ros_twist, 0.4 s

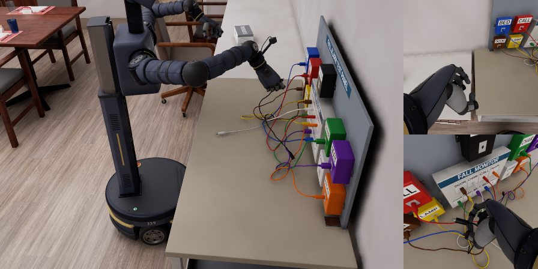R 636 -283 188, 37 43 -82, 40 -87 -27, 0, tips 18 36 106, 22 51 108, 7 45 62, -10 43 56, -22 42 51. L 437 251 224, 4 -50 -87, -100 -7 0, 13, tips 17 -27 107, 17 -67 107, 6 -43 74, -10 -40 66, -21 -39 59. Base. Camera 173 -1664 941, 7 82 -57, 99 -12 -4

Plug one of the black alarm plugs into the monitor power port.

right_twist: {linear: {x: -0.021, y: -0.270, z: 0.000}, angular: {x: 0.23, y: 0.11, z: -0.57}}
right_gripper: {position: 0.000}
right_thumb: {thumb_x: 0.000, thumb_y: 0.000, thumb_z: 0.000}
right_index: {index_x: 0.000, index_y: 0.000, index_z: 0.000}
right_middle: {middle_x: 0.000, middle_y: 0.000, middle_z: 0.000}
right_ring: {ring_x: 0.000, ring_y: 0.000, ring_z: 0.000}
right_little: {little_x: 0.000, little_y: 0.000, little_z: 0.000}
left_twist: {linear: {x: 0.000, y: 0.000, z: 0.000}, angular: {x: 0.00, y: 0.00, z: 0.00}}
left_gripper: {position: 0.013}
left_thumb: {thumb_x: 0.000, thumb_y: 0.000, thumb_z: 0.000}
left_index: {index_x: 0.000, index_y: 0.000, index_z: 0.000}
left_middle: {middle_x: 0.000, middle_y: 0.000, middle_z: 0.000}
left_ring: {ring_x: 0.000, ring_y: 0.000, ring_z: 0.000}
left_little: {little_x: 0.000, little_y: 0.000, little_z: 0.000}
cmd_vel: {linear: {x: 0.000, y: 0.000}, angular: {z: 0.000}}
